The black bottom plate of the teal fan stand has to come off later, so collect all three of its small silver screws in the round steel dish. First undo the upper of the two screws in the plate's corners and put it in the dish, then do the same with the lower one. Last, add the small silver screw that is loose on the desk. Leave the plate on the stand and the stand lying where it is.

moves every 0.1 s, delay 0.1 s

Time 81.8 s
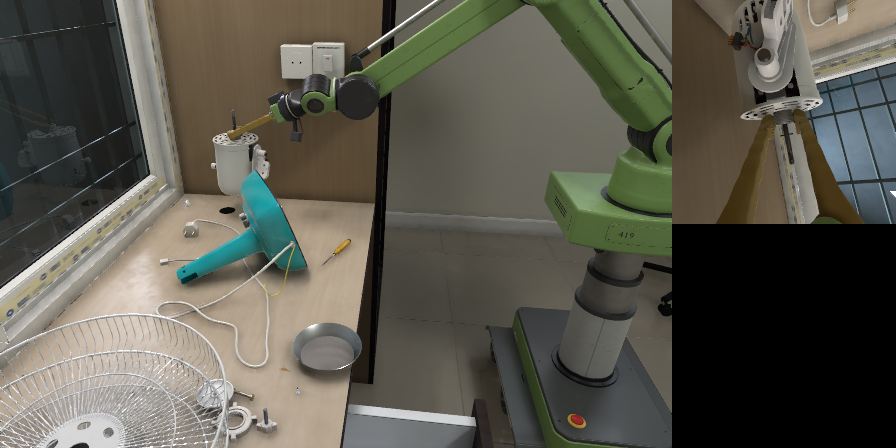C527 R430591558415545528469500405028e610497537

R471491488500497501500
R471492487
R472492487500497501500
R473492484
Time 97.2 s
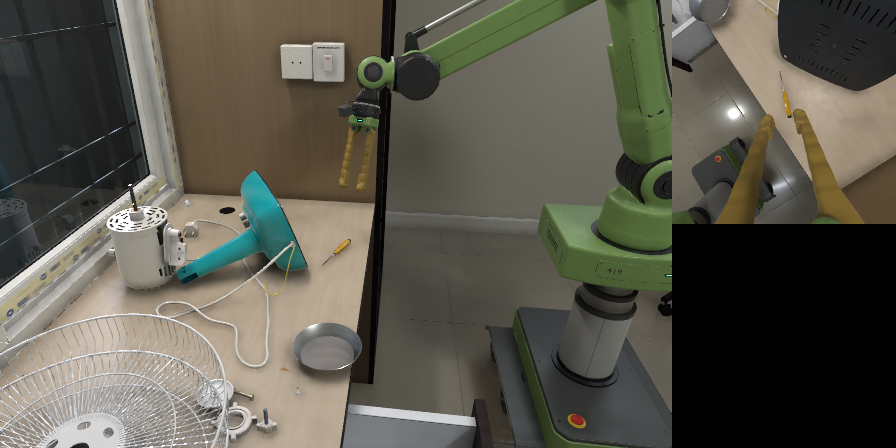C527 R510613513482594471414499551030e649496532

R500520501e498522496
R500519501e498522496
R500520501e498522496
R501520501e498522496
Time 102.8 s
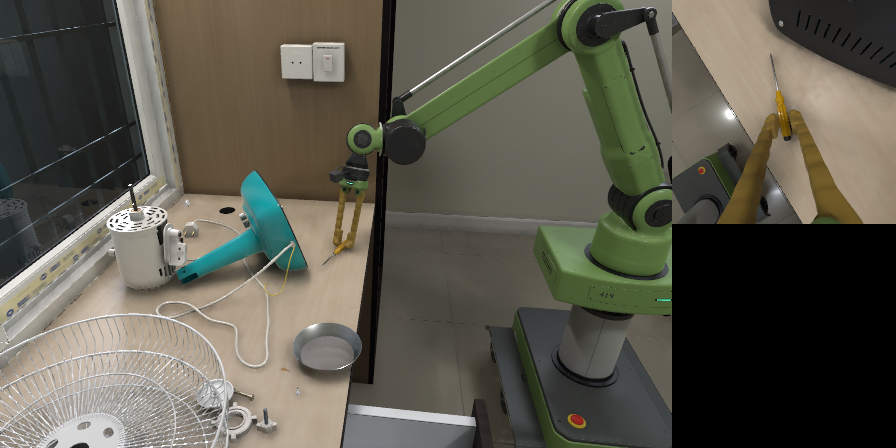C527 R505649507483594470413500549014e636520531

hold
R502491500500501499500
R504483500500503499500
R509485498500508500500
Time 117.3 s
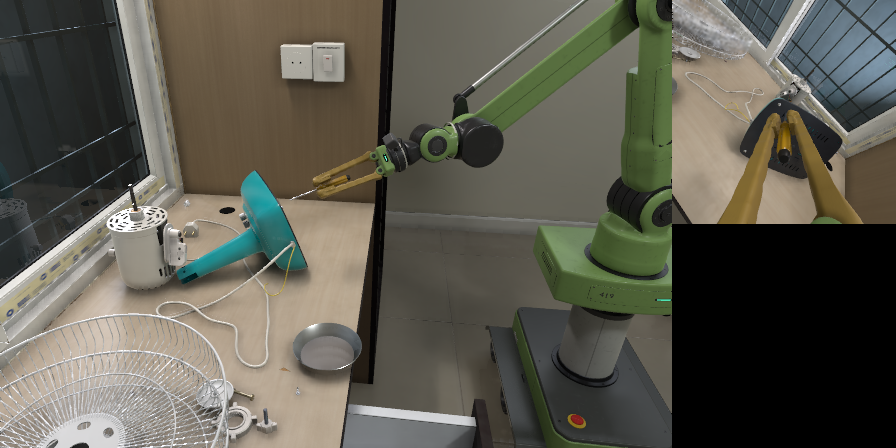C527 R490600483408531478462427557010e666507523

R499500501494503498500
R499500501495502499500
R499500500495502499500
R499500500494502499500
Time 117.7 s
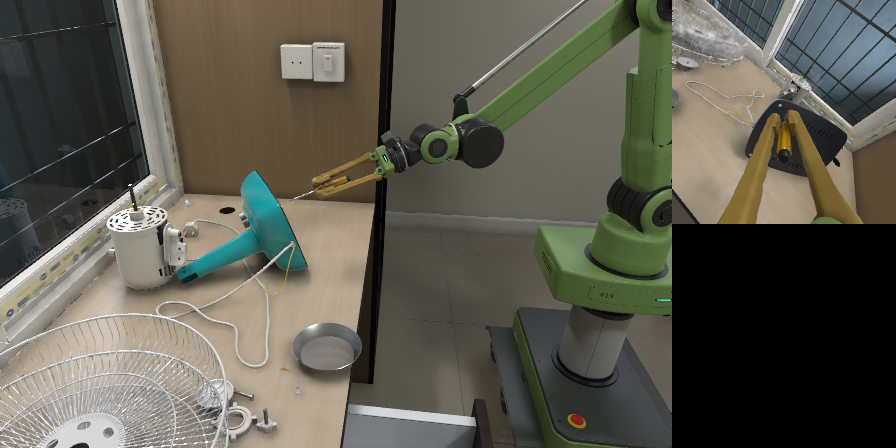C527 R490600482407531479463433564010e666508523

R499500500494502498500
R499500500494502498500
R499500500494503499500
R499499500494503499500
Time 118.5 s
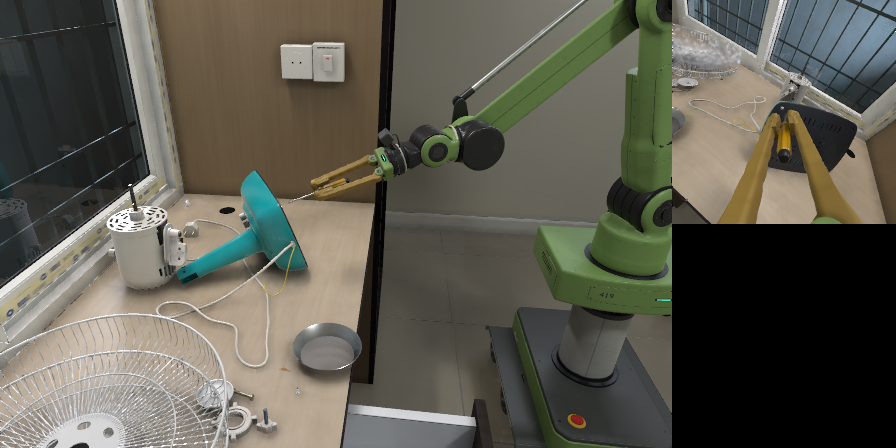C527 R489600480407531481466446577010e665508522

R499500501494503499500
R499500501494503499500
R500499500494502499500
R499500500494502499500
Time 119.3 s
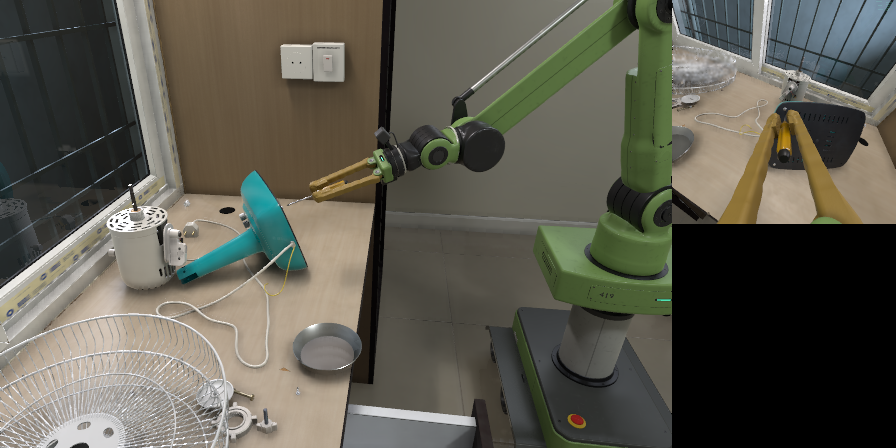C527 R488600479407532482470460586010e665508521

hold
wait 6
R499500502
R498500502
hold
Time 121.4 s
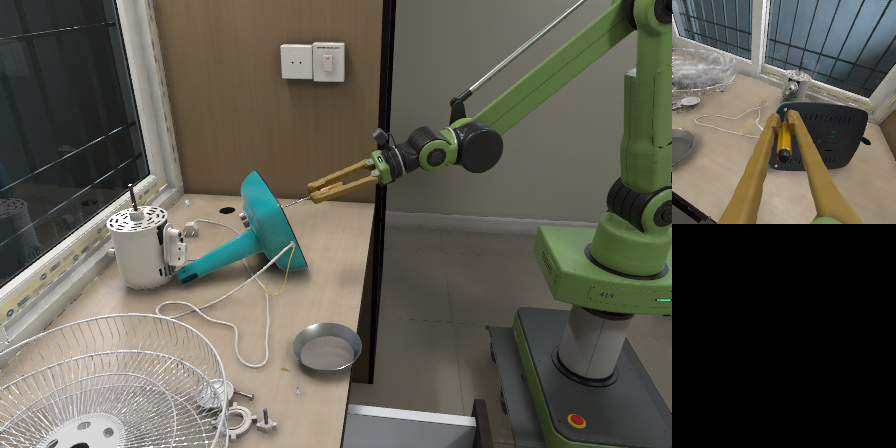C527 R487601478407532482470461587010e663508521

R498500501
hold
hold
R499499502
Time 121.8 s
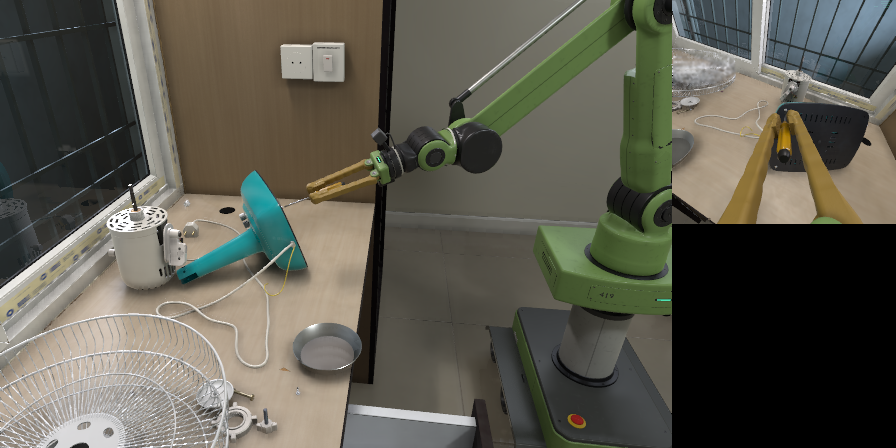C527 R487601478407532482470461587010e663509521

R499500501
R499500501
R499500502
R498500502
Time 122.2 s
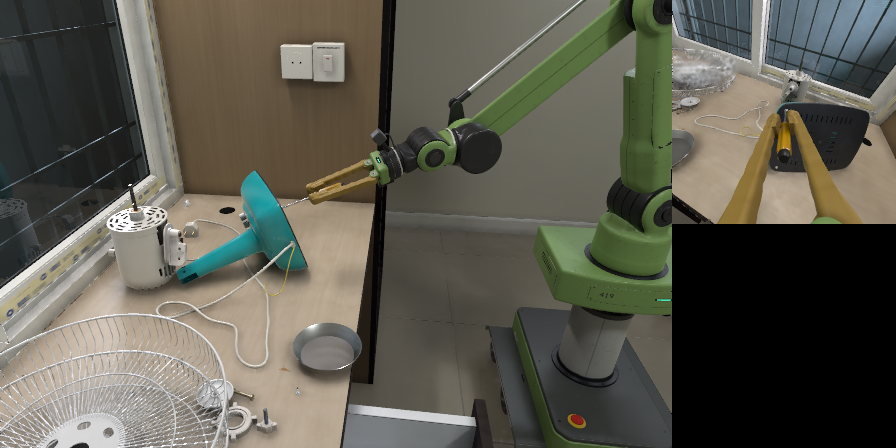C527 R487601477407532482470461587010e663509521

R500499502
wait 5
R500500502
hold
hold
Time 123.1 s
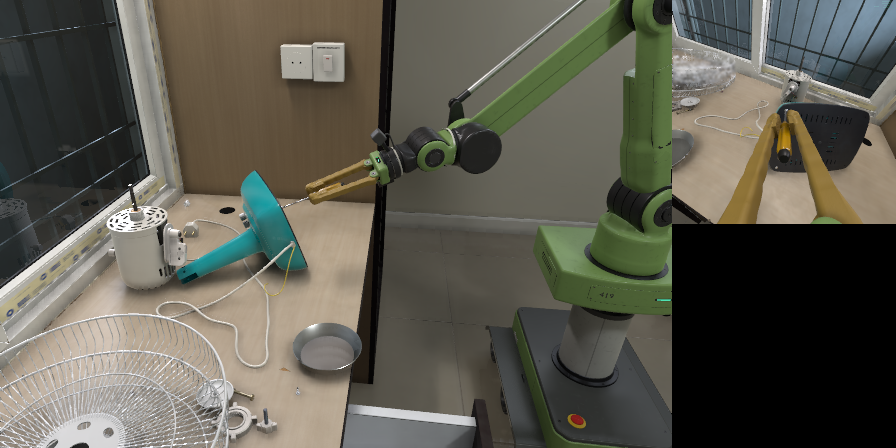C527 R486601477407532482470461587010e662509521

hold
hold
hold
R499500502
hold
R498500502
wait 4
R497500502
R497501502
hold
R497501501500500500500
hold
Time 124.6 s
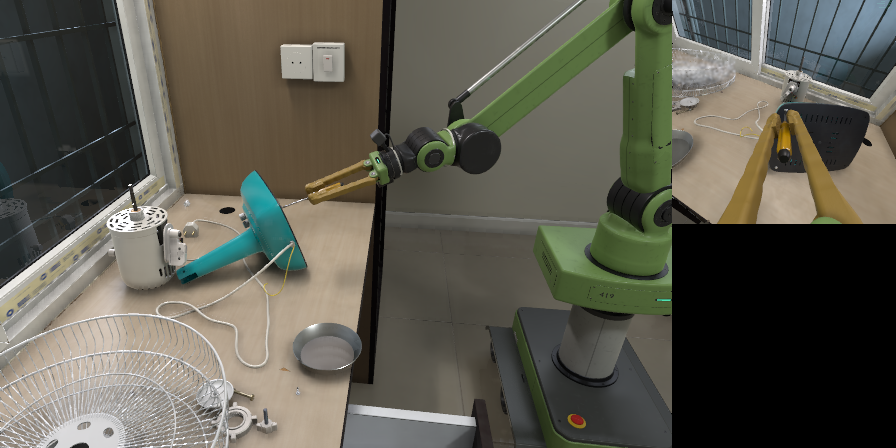C527 R486601478407531482470461587010e662509521

hold
R498500502
hold
hold
hold
R497501502
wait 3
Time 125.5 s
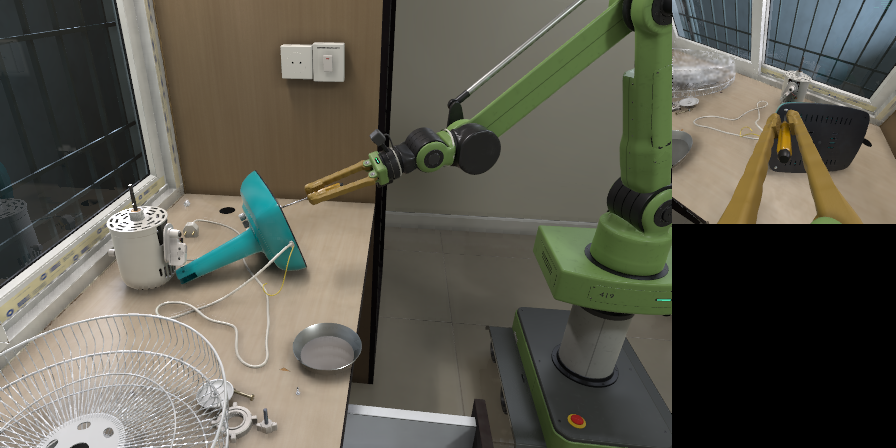C527 R486601478407531482470461587010e662509521

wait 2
R498501501519494504500
R498502500538487507500
R499503500546484509500
R499503500546484509500
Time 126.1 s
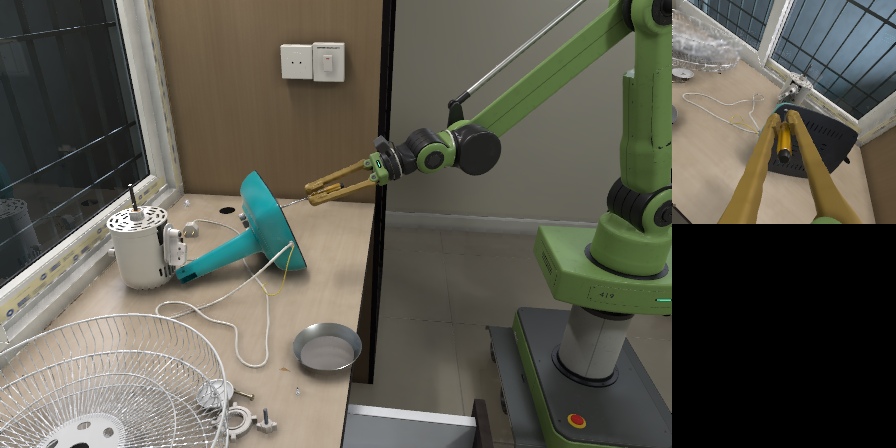C527 R486602477407532483465432564010e662509521

R499503501546484509500
R499504502546484509500
R500504503545485509500
R500503503545485508500
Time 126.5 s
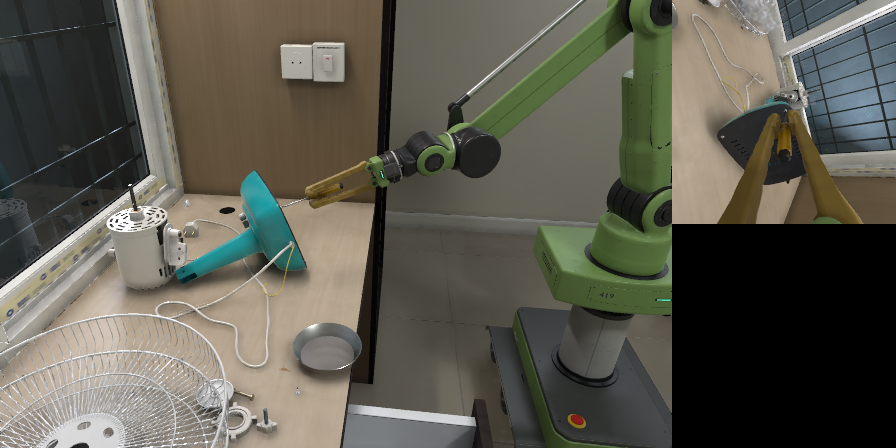C527 R486603477407531482469405500010e661509520

R499503504545485508500
R499502504533489506500
R499501503515495503500
R499500502504499500500
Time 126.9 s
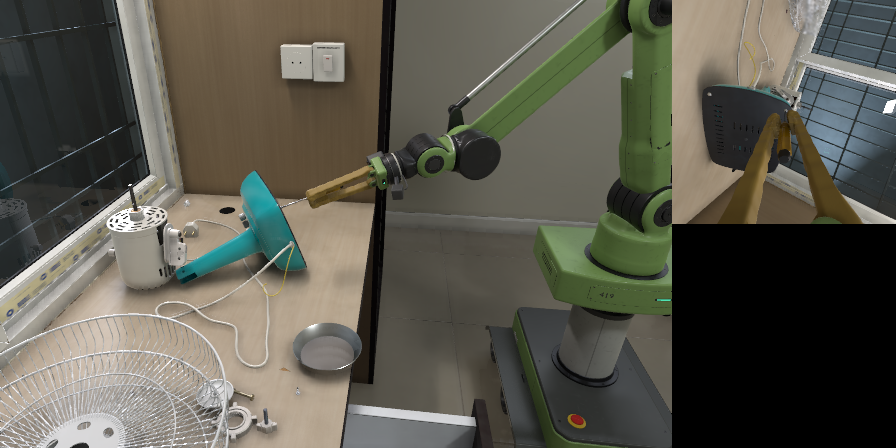C527 R486604477407531482483417446010e660510520

hold
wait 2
R498501502
R497501502
hold
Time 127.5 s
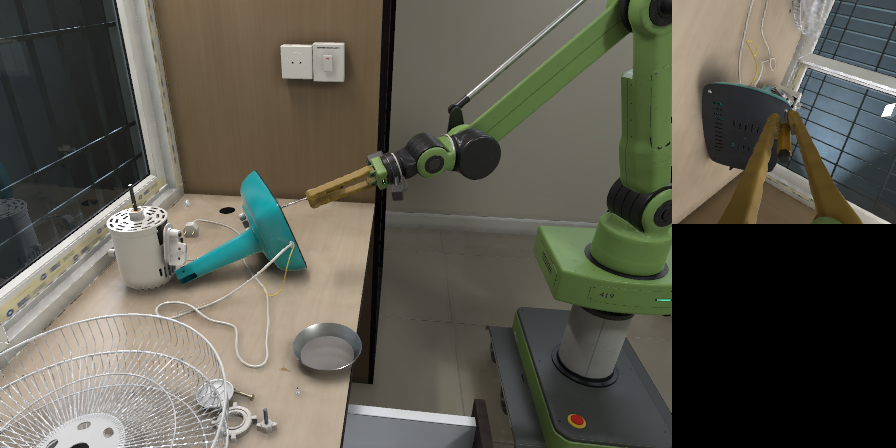C527 R486604477407531482483418445010e660510520

hold
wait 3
R497502503518494503500
R497502504536488506500
R497502505544485508500
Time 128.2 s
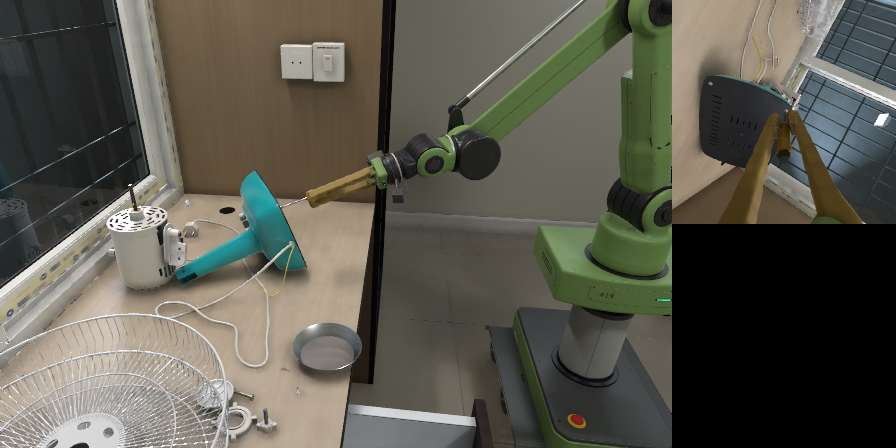C527 R486604478406531482490428431010e660510520

R497502505545485508500
R497501505545485509500
R496500505545486508500
R496500505545486508500
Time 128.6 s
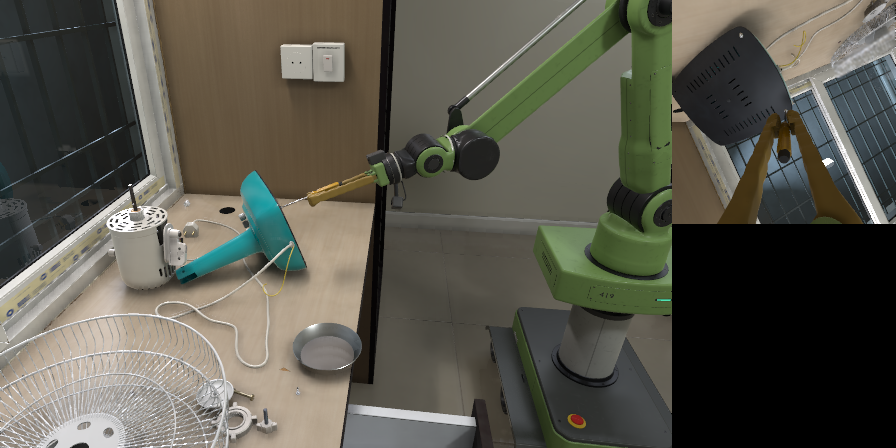C527 R486604479407531482514485402010e660510521

R496500505545485508500
R496499505545485509500
R496499505537488507500
R496500504520494503500
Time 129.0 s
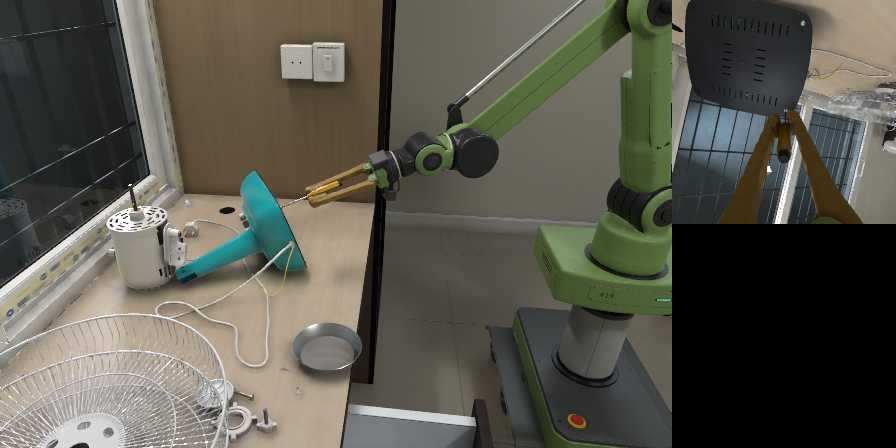C527 R486604480407531482531547418010e660509521

hold
R497501502501500500500
hold
hold
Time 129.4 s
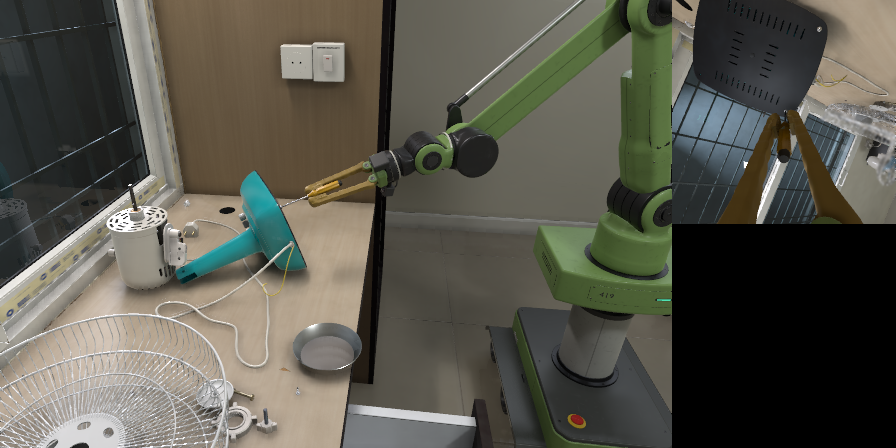C527 R486604480407531482533556424010e660509521

R496499503519494503500
R496498503537487507500
R496498503545485509500
R496497503546485510500
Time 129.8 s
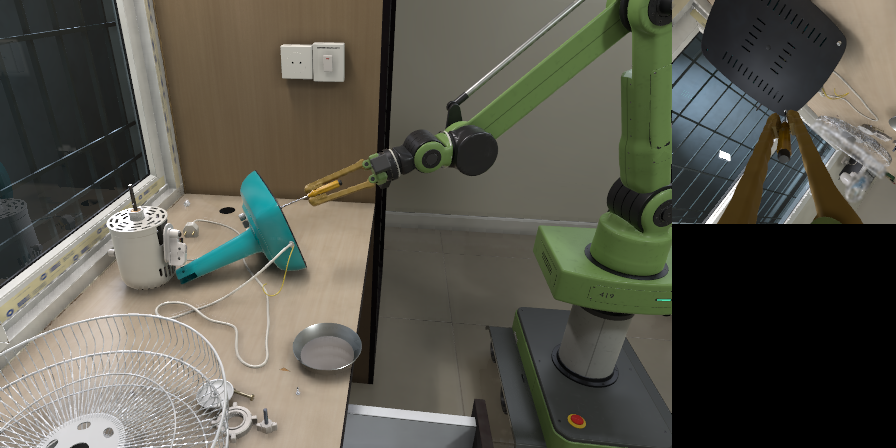C527 R486603481407532482536580452010e661509521

R496497502546485509500
R496497501547484509500
R496498500546484509500
R496498500546485510500
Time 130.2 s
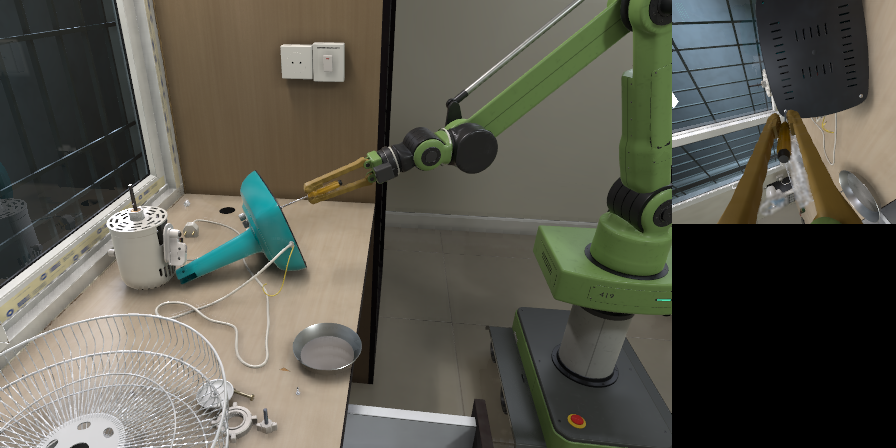C527 R485602480407532482528594521010e661509521

R497498500547484510500
R497498499547484509500
R497499499548484509500
R497500498548484510500
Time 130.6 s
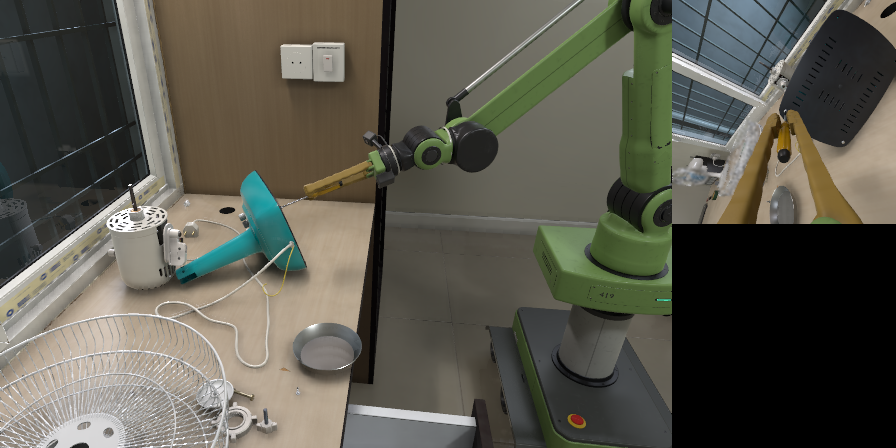C527 R485601479407532483506561579010e662509521

R497500499545484509500
R497500500529490506500
R497501501
R497501501502499501500
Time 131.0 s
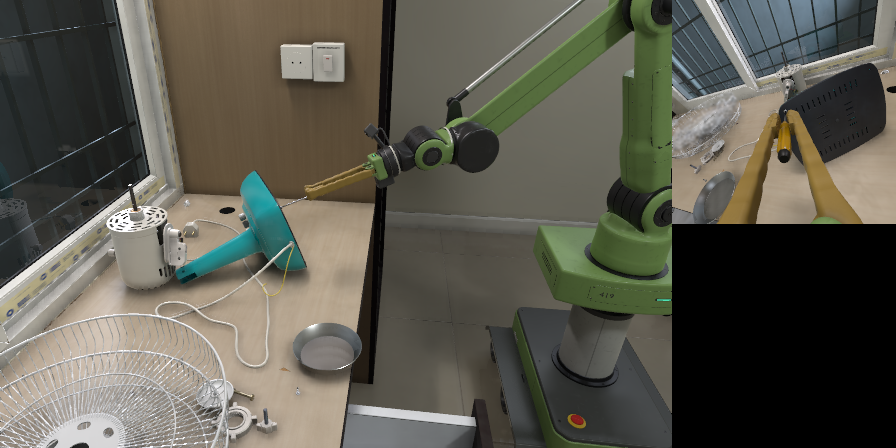C527 R485600478407531483486513598010e662509521

hold
hold
R499500502
R502499503
R503498502
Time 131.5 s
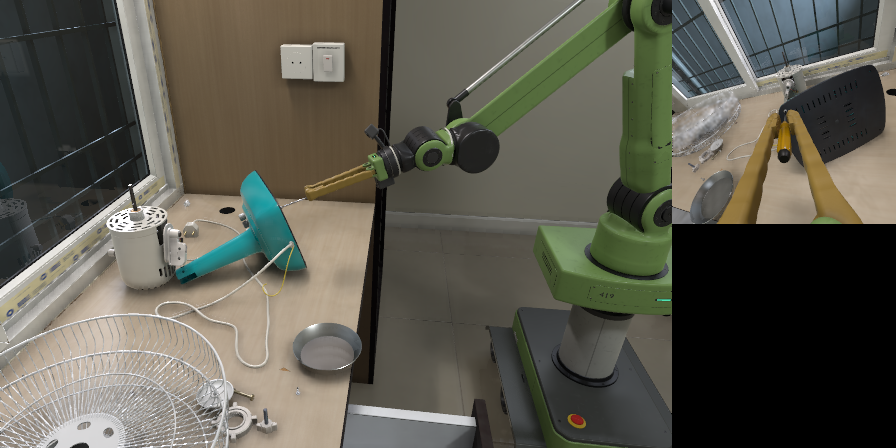C527 R485601478407531483486512598010e662509521

hold
hold
hold
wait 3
R500500503480506496500
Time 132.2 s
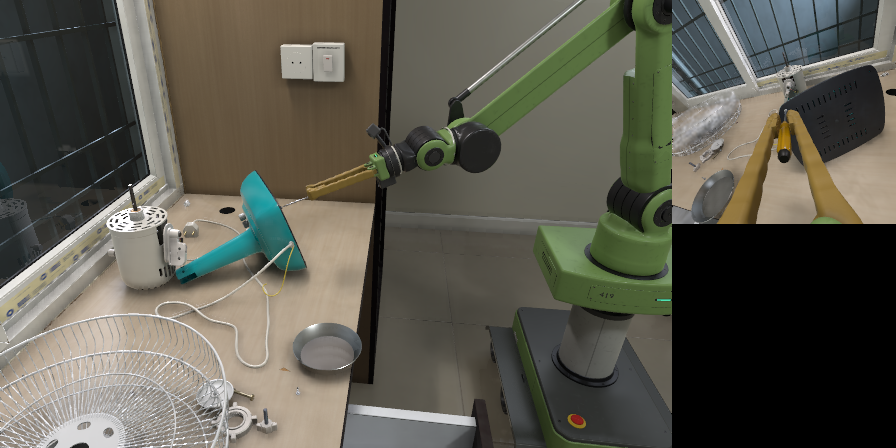C527 R486600478407531482486512598010e663509521

R499500504461513492500
R499500506453516490500
R500500506452516490500
R500501506452516491500
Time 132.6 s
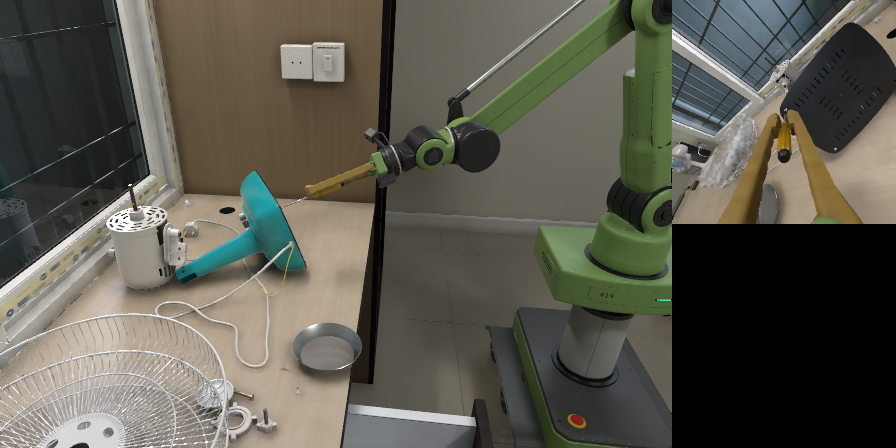C527 R486600479407531483506562578010e663509521

R500502505453516491500
R500502504453515491500
R501502504454515491500
R500503503454515490500
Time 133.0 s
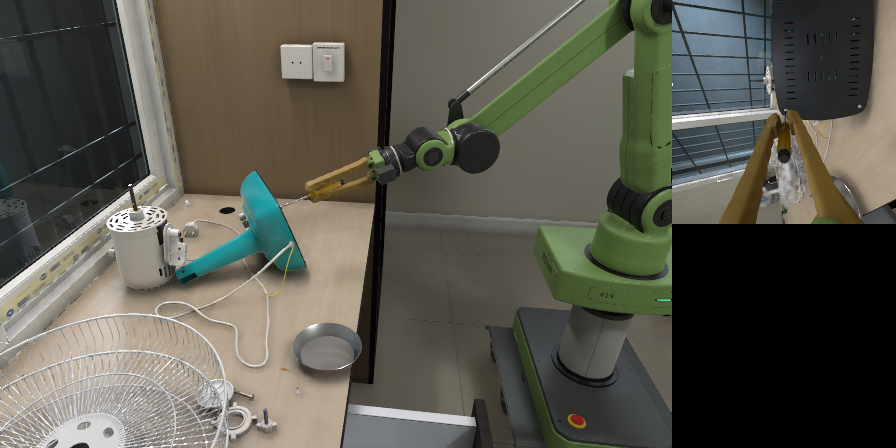C527 R486601480407531482528594517010e662509521

R501503502454515490500
R501503502454515491500
R501502502454515491500
R501502501459514492500
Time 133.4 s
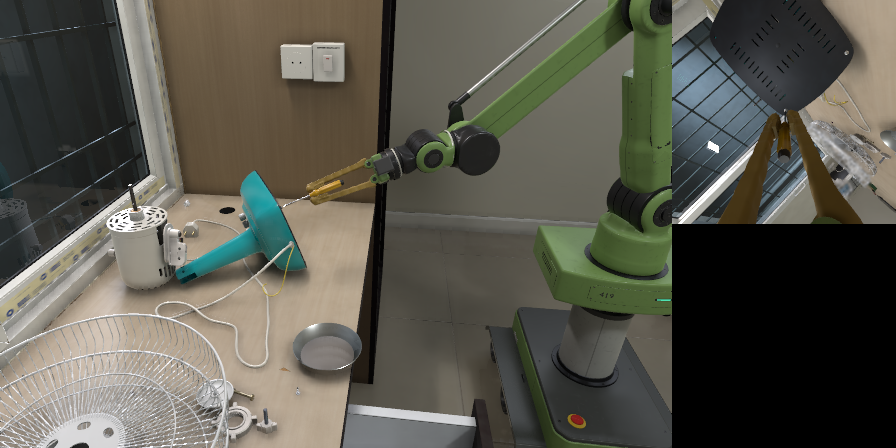C527 R487603481407531482536578449010e662509521

R501501501475508495500
R500500502491503498500
hold
hold
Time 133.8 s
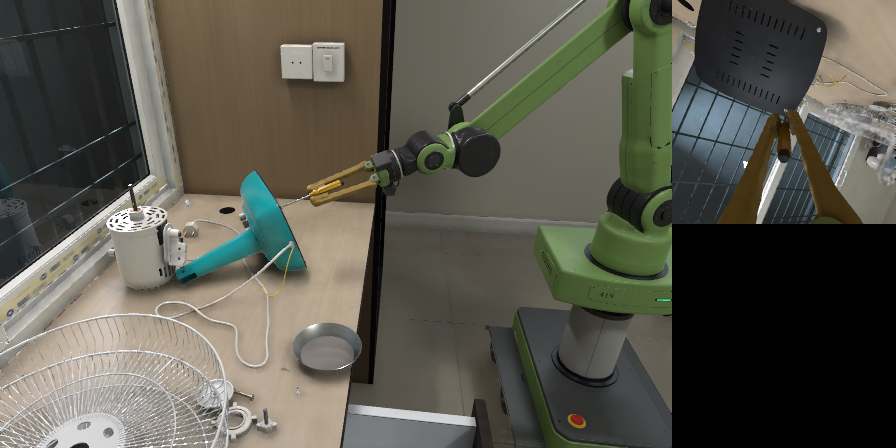C527 R487603480407531483533557424010e662509521

R500500502
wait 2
R500499502497501499500
R500500501482506496500
R501501500465511493500
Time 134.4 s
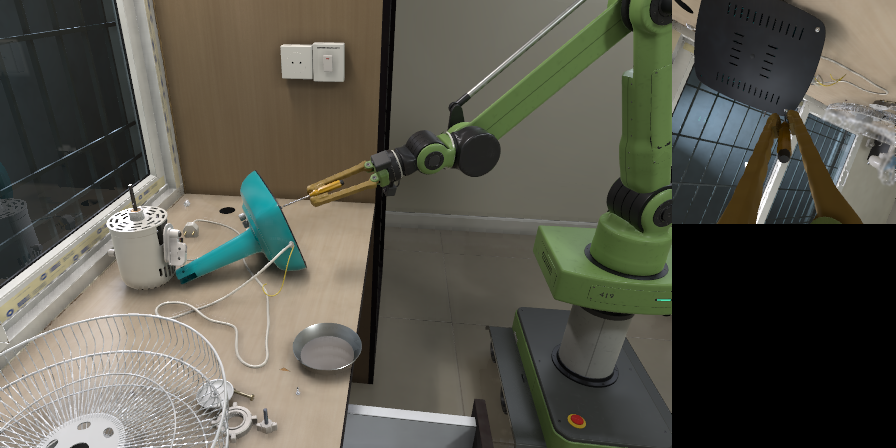C527 R487603480407531483532553421010e662509521

R501502499457514492500
R501501499455515492500
R500500499456514491500
R500499499456514491500
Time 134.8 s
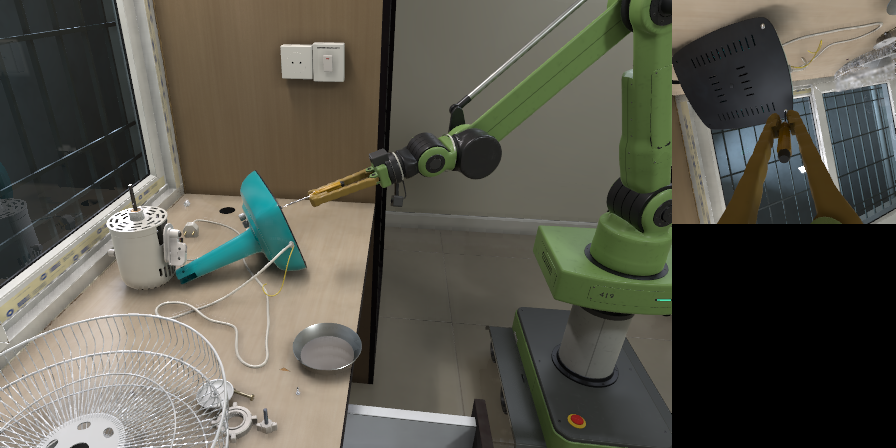C527 R487604479406531483516493402010e661509521

R501499499455514491500
R501499499456515491500
R500498499456515491500
R499498499464512493500
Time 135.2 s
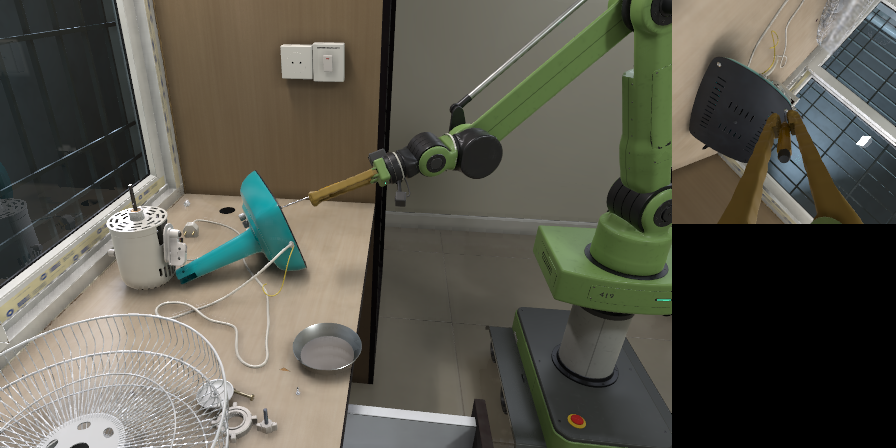C527 R488604478407532483492434425010e661509521

R500499501481506497500
hold
R500500502499500500500
hold
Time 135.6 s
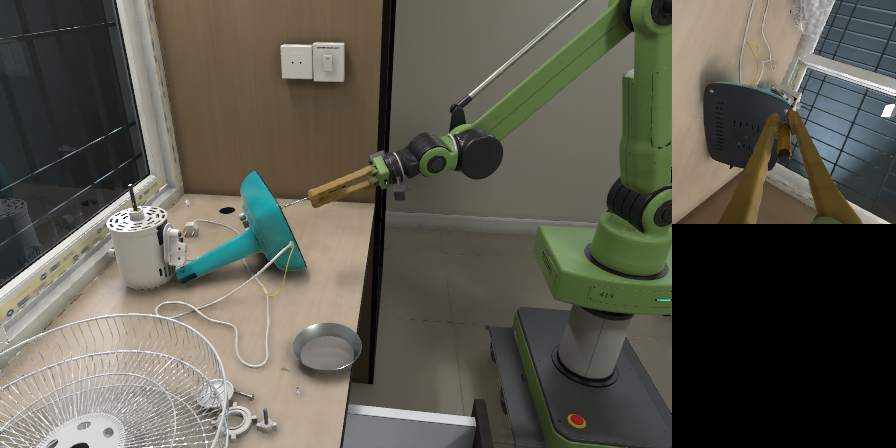C527 R488604477407531482483418445010e661509520

hold
R500499502
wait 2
R499498501482506496500
R499497500464512493500
R500497500456514491500
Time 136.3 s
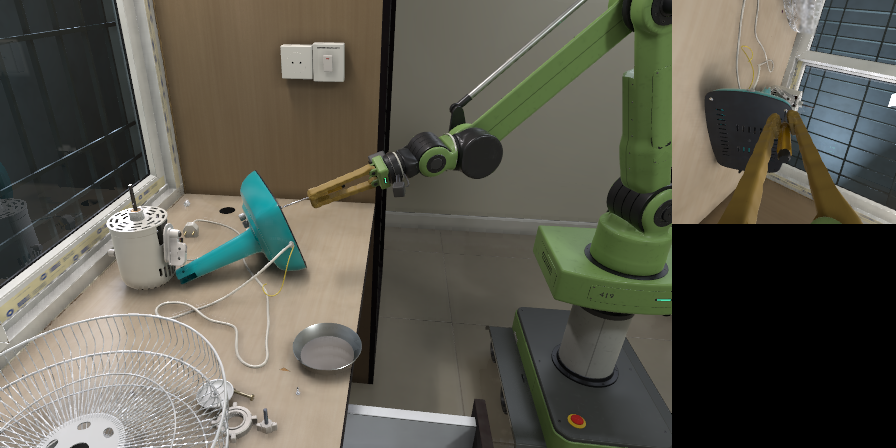C527 R487603477407531483477411461010e662509520

R500497501456514491500
R499496502455515491500
R498496502454515491500
R499496502454515491500
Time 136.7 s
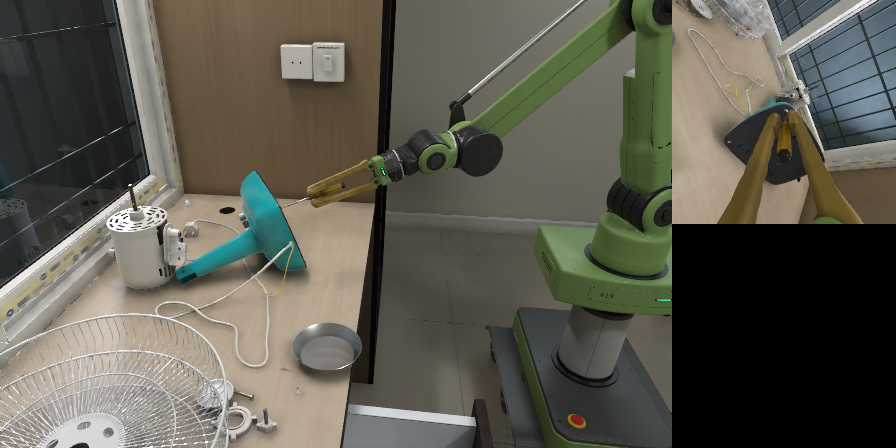C527 R487602477407532482464411528010e662509521

R499497503454516491500
R499497504454516491500
R499498504466512494500
R499498503484505497500
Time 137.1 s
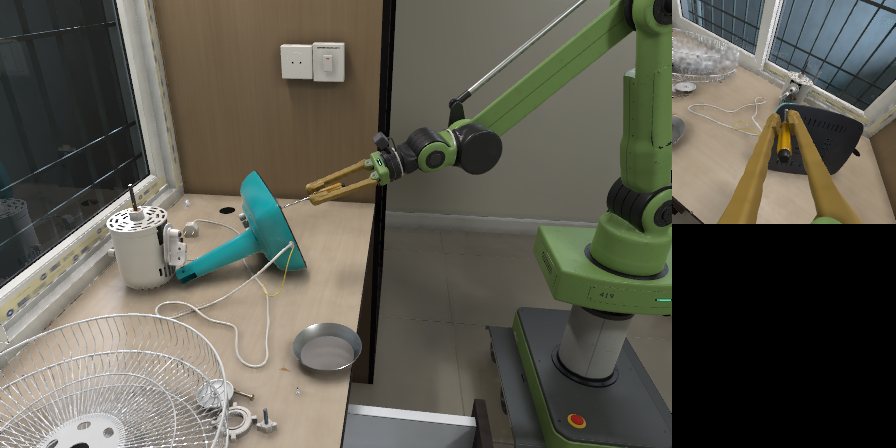C527 R487601477407531483469454583010e662509521

hold
hold
R500500502500500500500
hold
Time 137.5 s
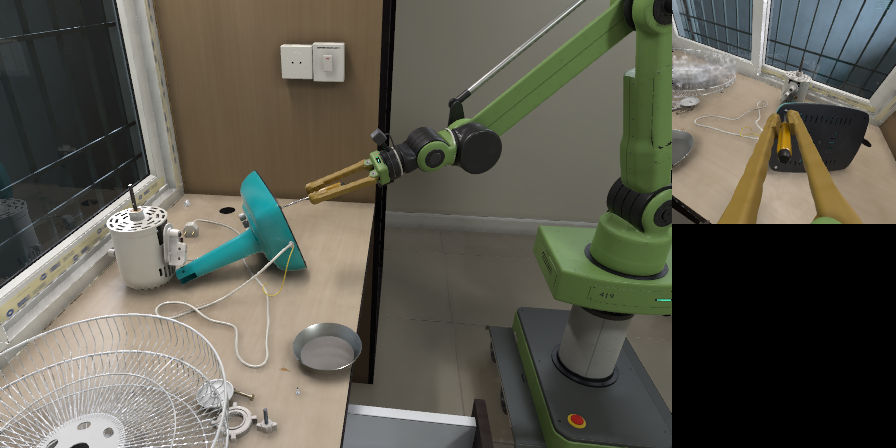C527 R486601477407531482470460587010e662509521

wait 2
R499500502
R498501502
R497502502
R497501502
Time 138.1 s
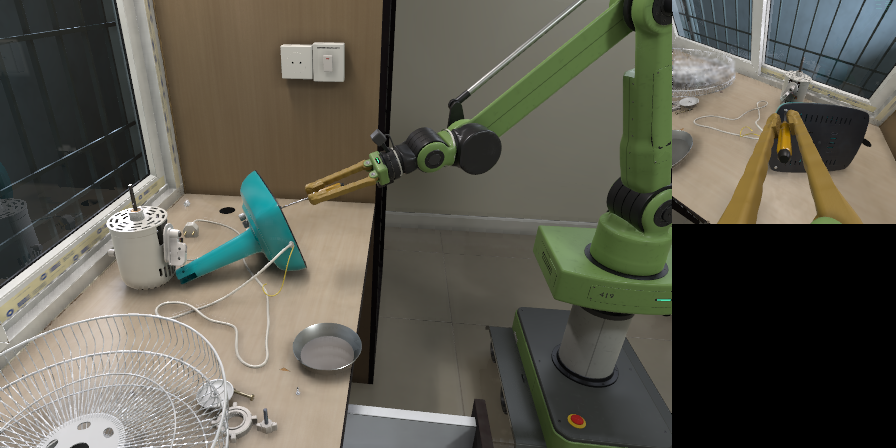C527 R486601477407531483471460587010e662509521

R496501502
hold
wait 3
R497502500518494503500
R497503499537487507500
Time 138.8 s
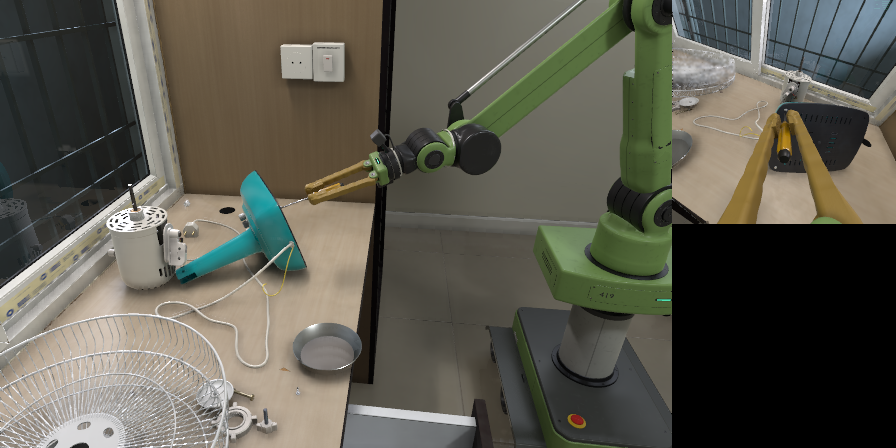C527 R486601477407531483471460587010e662509521

R497503499546484509500
R497503500547484509500
R497504500547484509500
R499504502546484509500
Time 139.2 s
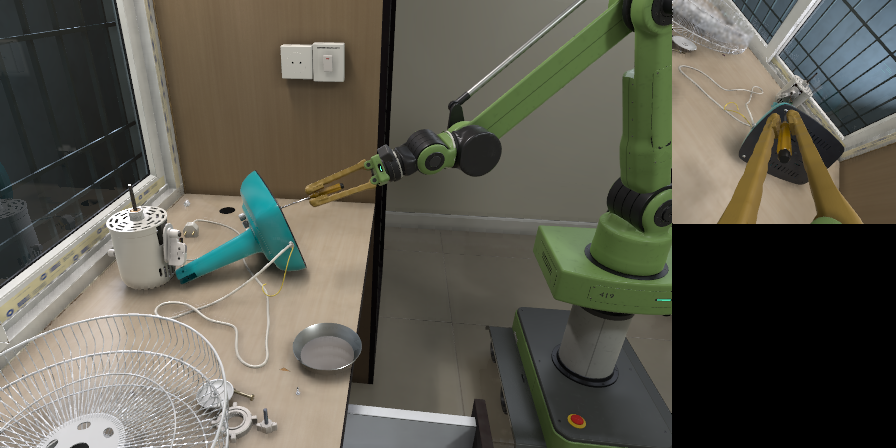C527 R486602477407531483464417542010e661509520

R499504502545484508500
R499504503545485508500
R499503504544485508500
R498503503534489506500
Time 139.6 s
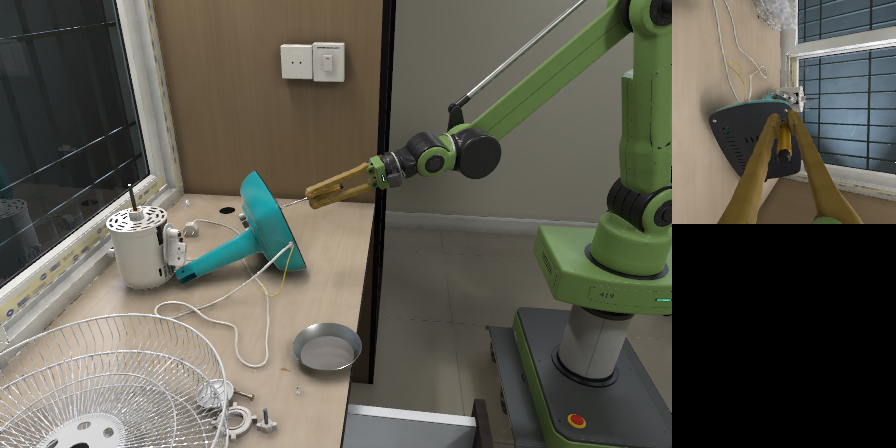C527 R486603477406531482474407474010e661509520

R498502503516495502500
hold
hold
hold
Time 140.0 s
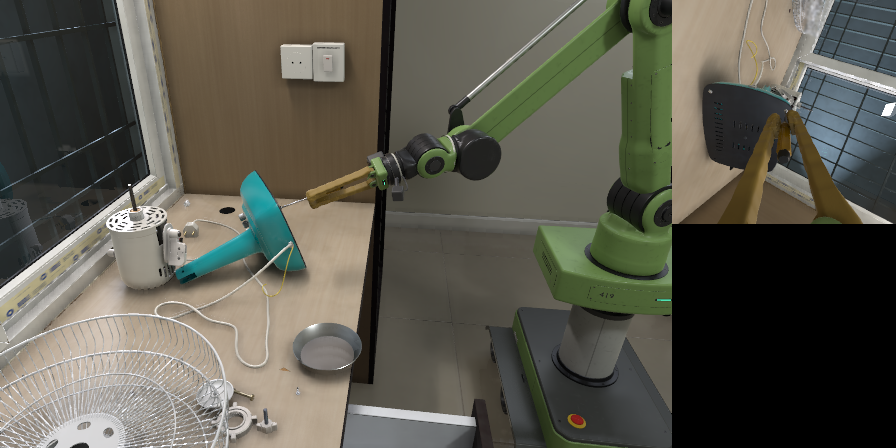C527 R487604477406531482483418445010e660510520

R498501503519494503500
R498502504537487507500
R498502505544485508500
R498501505545485508500
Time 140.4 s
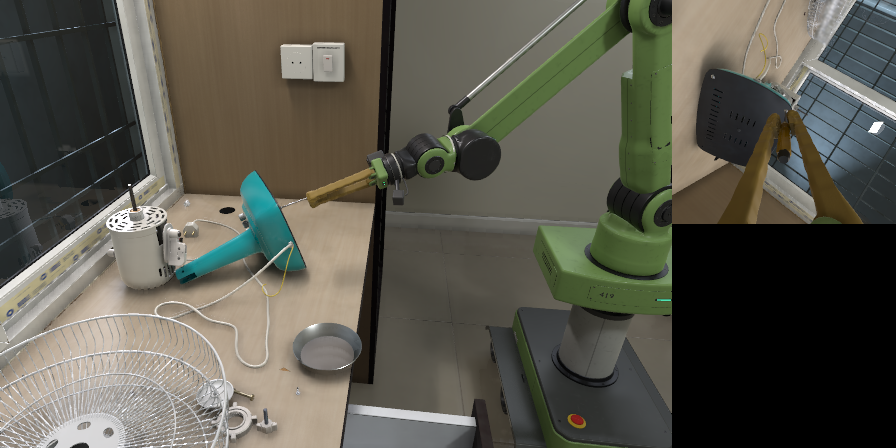C527 R487604478406531482493434425010e660510520

R498501505546485508500
R497500505545485508500
R497500505545485508500
R497499505545485509500
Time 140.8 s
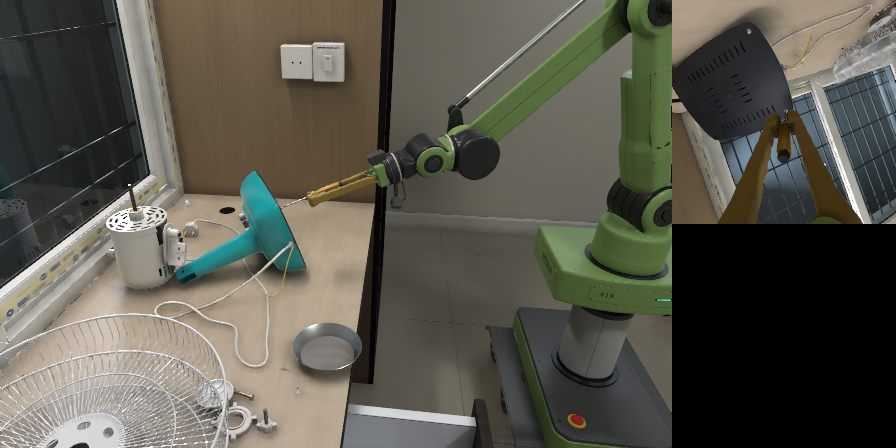C527 R486604479407531482517494402010e660510521

R497499505546485509500
R497498505546485508500
R497498504546485508500
R497497504545485509500
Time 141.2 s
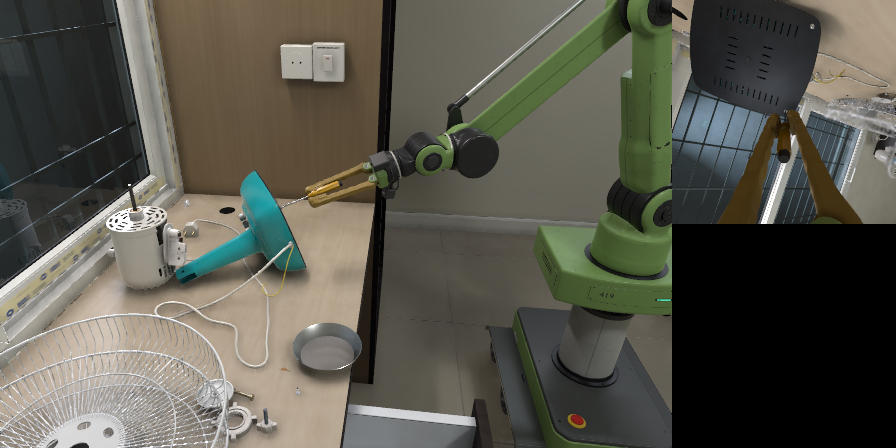C527 R486604480407531482533557425010e661509521

R497497503545485509500
R497497502545485509500
R497497502546485509500
R497497501548484510500
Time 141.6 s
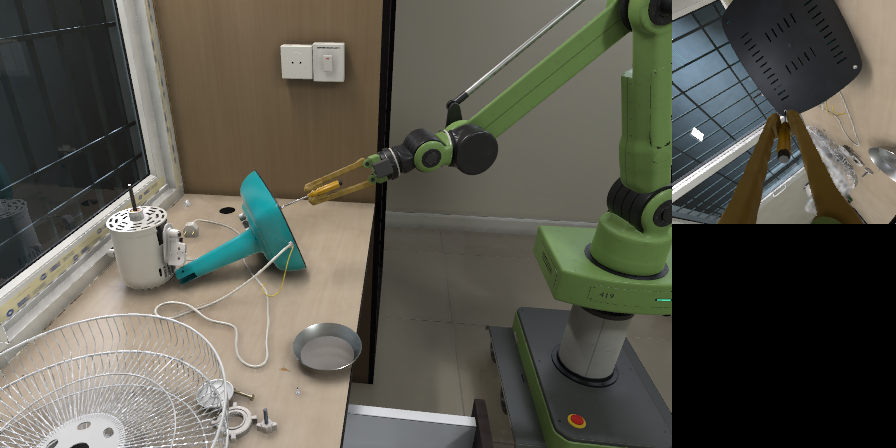C527 R486602480407531482534592483010e661509521

R497498500548484510500
R497498500547484509500
R497498500547484509500
R498499499547484509500
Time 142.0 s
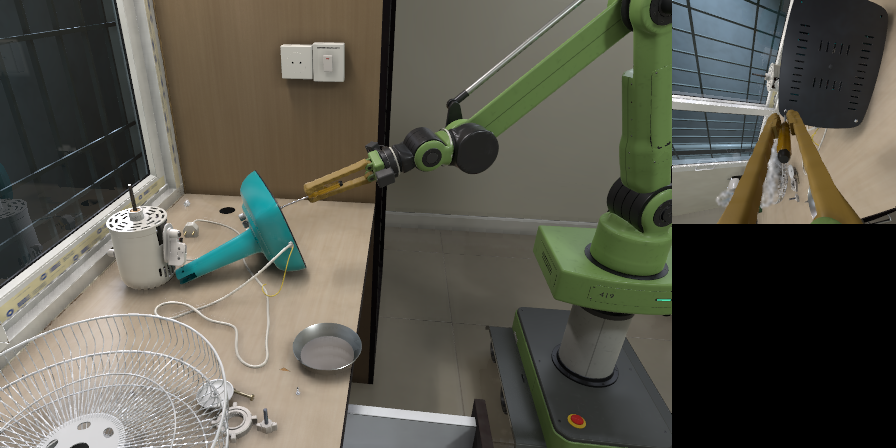C527 R485601480407531483518583553010e661509521

R498499499547484509500
R498500499547484509500
R498500499539487508500
R498500500521493504500
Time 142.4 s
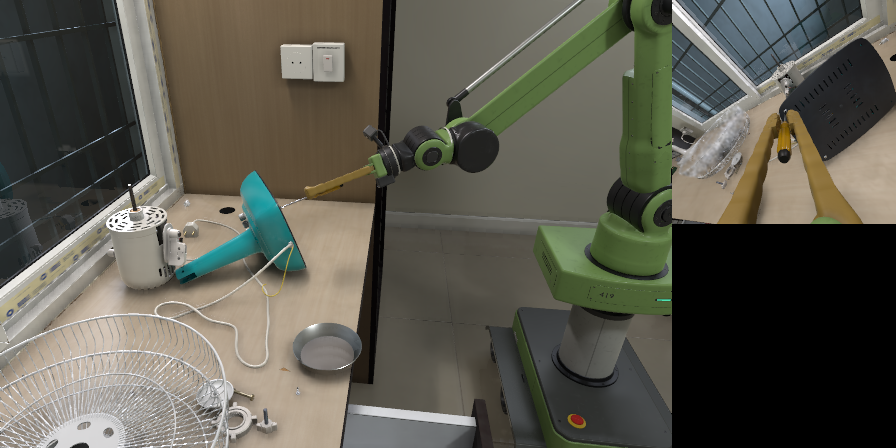C527 R485601479407531483493531595010e662509521

R498500501507497501500
hold
hold
hold
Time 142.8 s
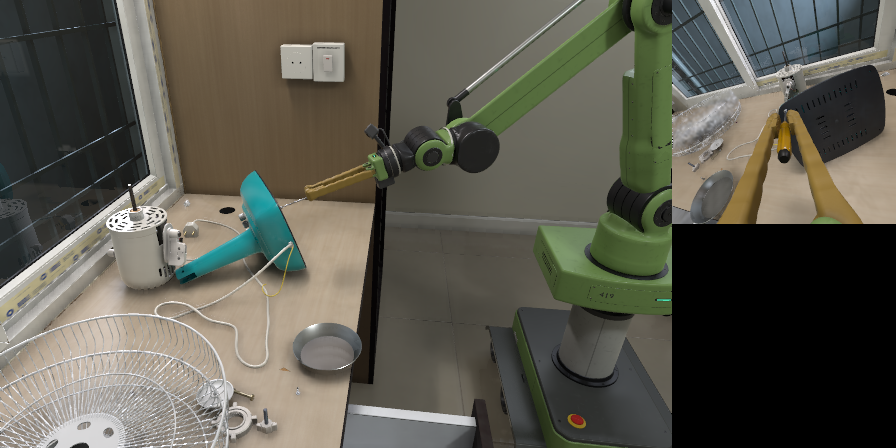C527 R485601478407531483486512598010e662509521

R501500502
R503499503496501500500
R503498503480506496500
R501499504463512492500
R500500505455515491500
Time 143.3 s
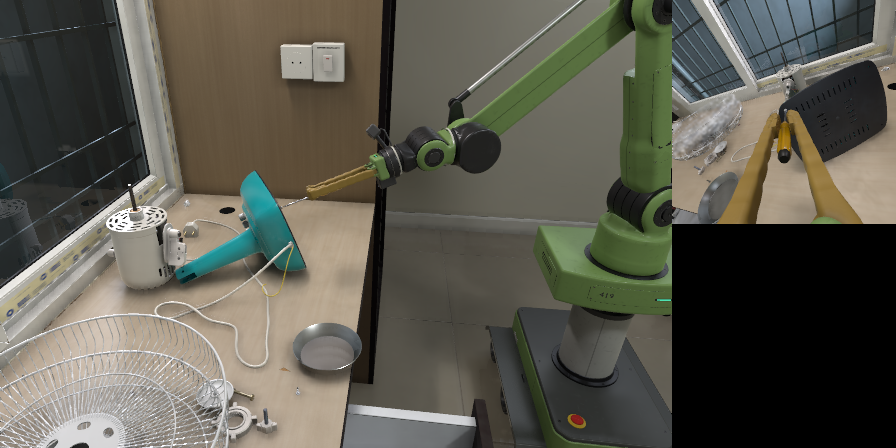C527 R486600478407531482489524597010e663509521

R500501505453516491500
R500501505453516491500
R500501505453516490500
R500502504453515490500
